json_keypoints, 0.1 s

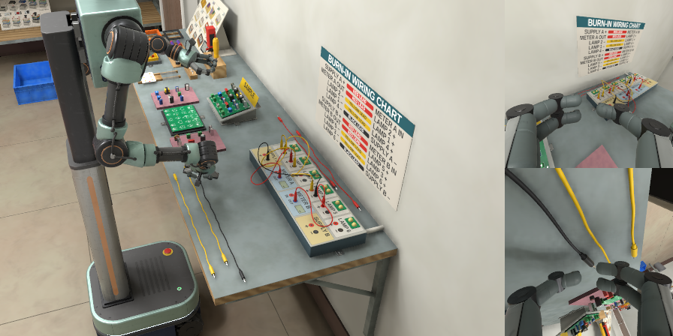R 275 -115 32, 0 58 -81, -88 38 27, 18, tips 0 -18 130, 12 17 131, -12 17 131. L 422 148 323, 77 -54 -33, -57 -82 0, 18, tips 0 18 130, 12 -17 130, -12 -17 130. Base. Camera -64 -1645 1197, 27 76 -59, 94 -34 0
{"right": {"points": [274.1, -184.9, 128.8, 291.6, -122.0, 26.3, 257.8, -107.4, 36.7], "thumb": [0.0, -18.2, 129.5], "index": [11.5, 17.4, 130.5], "middle": [-11.5, 17.1, 130.5]}, "left": {"points": [329.3, 213.2, 362.5, 411.1, 132.4, 323.2, 433.1, 163.7, 323.2], "thumb": [0.0, 18.2, 129.7], "index": [11.5, -17.1, 130.4], "middle": [-11.5, -17.1, 130.4]}, "base": [0.0, 0.0, 0.000]}

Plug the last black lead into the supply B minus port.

{"right": {"points": [276.2, -186.3, 111.5, 293.6, -123.5, 8.9, 259.8, -108.8, 19.3], "thumb": [0.0, -18.1, 129.6], "index": [11.5, 17.1, 130.4], "middle": [-11.5, 17.3, 130.5]}, "left": {"points": [329.5, 213.0, 362.5, 411.2, 132.1, 323.1, 433.3, 163.6, 323.2], "thumb": [0.0, 18.7, 129.2], "index": [11.5, -17.0, 130.6], "middle": [-11.5, -17.0, 130.7]}}
